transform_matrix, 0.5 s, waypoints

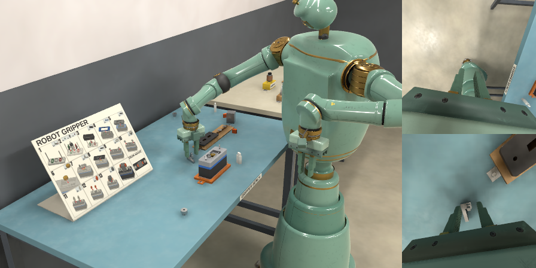R 510 -228 28, 0 -2 -100, -99 -15 1, 36. L 364 340 187, 1 0 -100, 41 -91 0, 23. Base. Camera 1147 1261 845, -38 -83 -41, -91 42 -2
right matrix: 0.146 -0.989 -0.004 0.510 -0.989 -0.146 -0.018 -0.228 0.017 0.007 -1.000 0.028; gripper: 0.036
left matrix: 0.913 0.407 0.006 0.364 0.407 -0.913 -0.001 0.340 0.005 0.003 -1.000 0.187; gripper: 0.023
base: 0.000 0.000 0.000

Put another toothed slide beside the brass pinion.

right matrix: 0.137 -0.991 -0.002 0.511 -0.990 -0.137 -0.018 -0.228 0.018 0.005 -1.000 0.024; gripper: 0.000
left matrix: 0.913 0.408 0.005 0.364 0.408 -0.913 0.000 0.340 0.005 0.002 -1.000 0.187
